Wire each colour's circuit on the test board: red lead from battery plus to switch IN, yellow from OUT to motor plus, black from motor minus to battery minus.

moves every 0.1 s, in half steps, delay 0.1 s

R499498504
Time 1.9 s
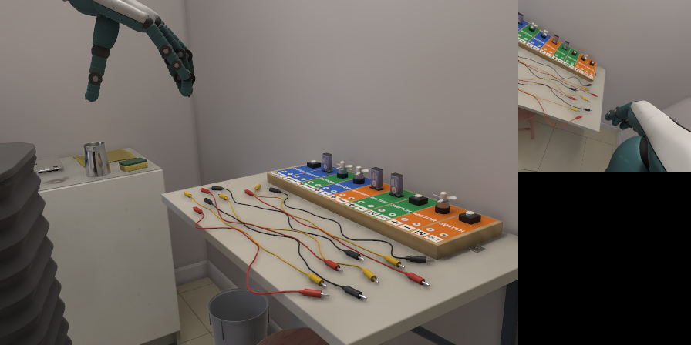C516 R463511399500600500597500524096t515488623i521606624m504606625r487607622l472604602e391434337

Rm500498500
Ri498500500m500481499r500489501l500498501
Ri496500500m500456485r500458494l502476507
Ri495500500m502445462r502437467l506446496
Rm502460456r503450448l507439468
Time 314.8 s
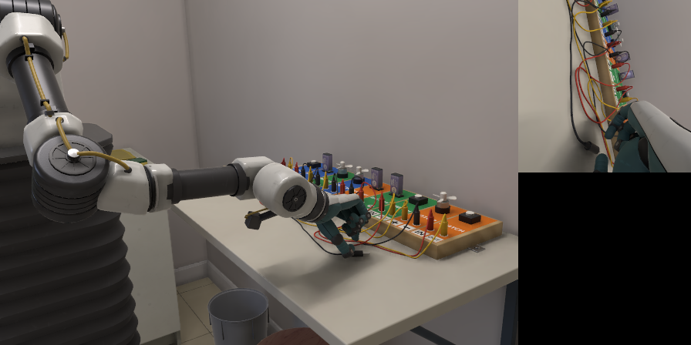C516 R543592445554584493546477586011t517528606i517566608m507543572r490541563l479540557e433541402

R498484502532558512500r500500502l500500502
R498488500532560512500
R500490500534562513500r500499501
R500490500536566513500r500499501
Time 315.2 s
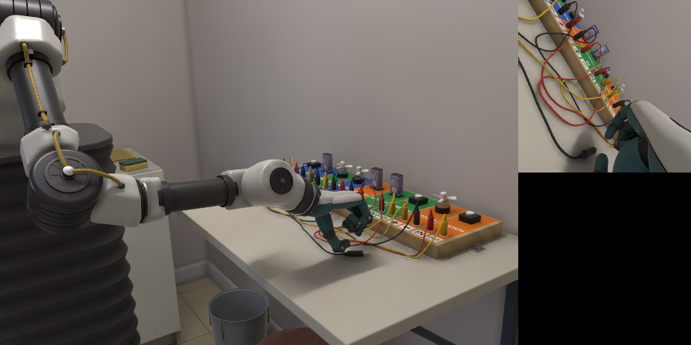C516 R543590445544589493576467556011t517528606i517566608m507544574r490541565l479540559e429547407

R498490500542574516500
R496492499544582515500
R494494501547588509500
R489498502547592501500
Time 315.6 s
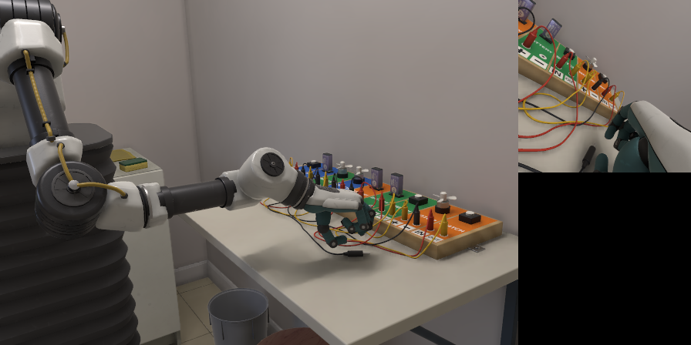C516 R542590445533594500594467500011t517528606i517566608m507544574r490540566l479540559e428553415

R487500502544596494500
R485502501542598492500
R485504501543596490500
R484504501541596489500
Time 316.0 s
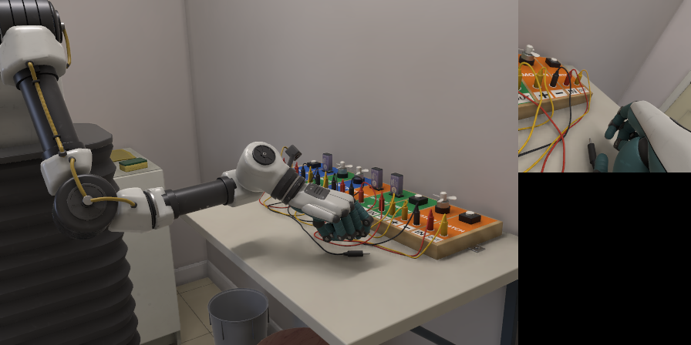C516 R539590445541591505566474430011t517528606i517566608m507544574r490540566l479540559e428561430

R483506503540596491500
R485504503540596491500
R485504503542596492500
R487502504532574492500
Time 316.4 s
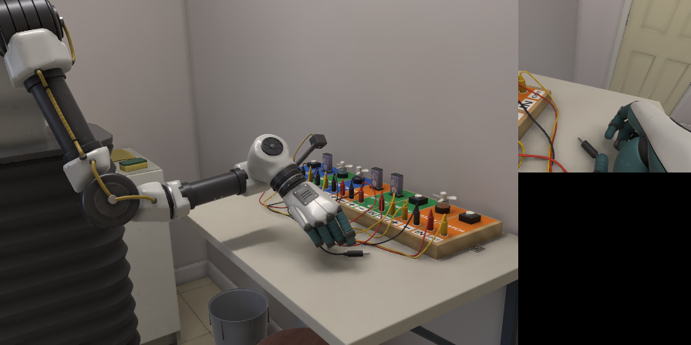C516 R537591445547588502517493402011t517528606i517566608m507544574r490540566l479540559e434562445

R491500502517540497500
R496500501
hold
hold
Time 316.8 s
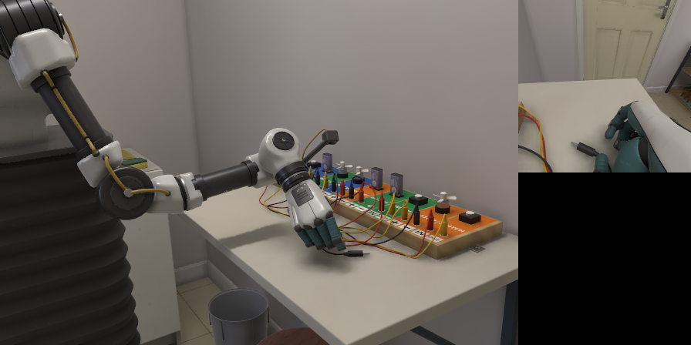C516 R536592445549587500499500400011t517528606i517566608m507544574r490540566l479540559e437562449

R518512501500504500500t500501500i500499500
R534528502500510500500t500503499i500497499m500500499r500500499
R532536504500510500500t500501500i500499500m500500501r499500500
R516528503t500503499i500497499m499500500r500500499
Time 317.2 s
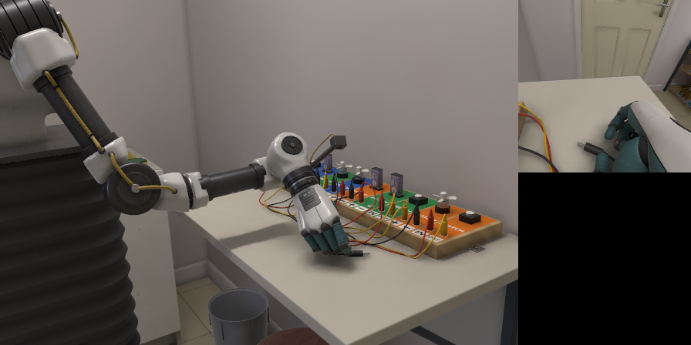C516 R541596445548587497495500400009t517530606i518564608m507544573r490540566l479540559e441560453

R502514500t500499500i500499500m500500501r500500501
Rt500502499i500497499m500500499r500501500
Rt500499500i500500501m500500501r500500501
R498496502t500500501
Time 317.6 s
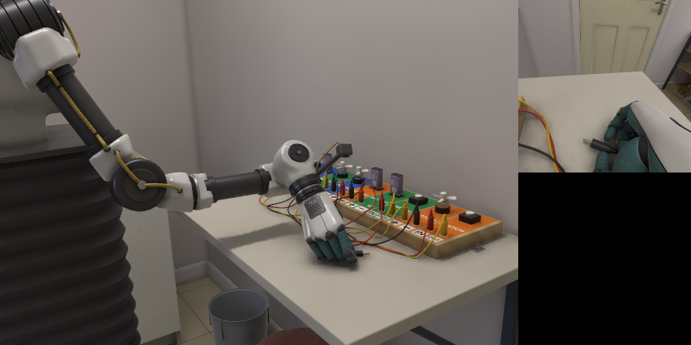C516 R542599445548587497494500400007t517531605i518563608m506543574r490540566l479540559e442559453

Ri500501500m500500501
R500498502t500504501i501495500
R498502502t500505500
Ri500495500
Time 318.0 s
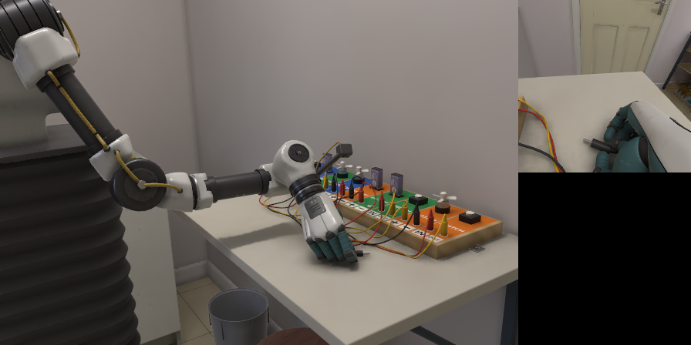C516 R542599445549587497494500400003t518533607i519560608m506543575r490540566l479540559e442559454

Ri500495500
Rt500498499i500498499
Rt500501498i501496497m500500498r500501498l500500499
Rt500505496i501494496m500500497r500500497l500500497
